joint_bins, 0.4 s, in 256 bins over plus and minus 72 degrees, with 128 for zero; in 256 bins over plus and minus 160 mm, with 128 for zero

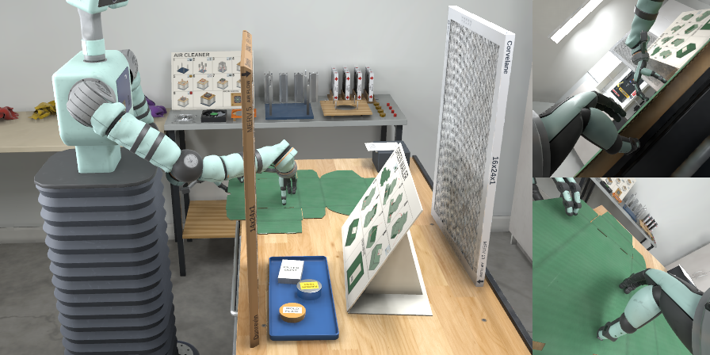R joints 51 15 -30 52 87 -77 -30, 559 -52 964, 1 1 -100, 31 95 1, 70, tips 12 -2 104, 18 80 105, 3 80 104. L joints 6 28 -60 105 -60 -60 114, 393 70 953, 77 -13 -62, -61 11 -79, 40, tips 13 -12 104, 18 -65 105, 3 -65 105. Torso joints 402. Base. Camera 481 -1935 1821, 1 92 -39, 100 -1 -2

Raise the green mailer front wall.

128 128 128 127 128 129 127 222 128 128 128 128 128 128 128 128 128 128 129 129 133 134 129 121 127 128 128 128 128 128 128 128 128 128 128 128 128 128
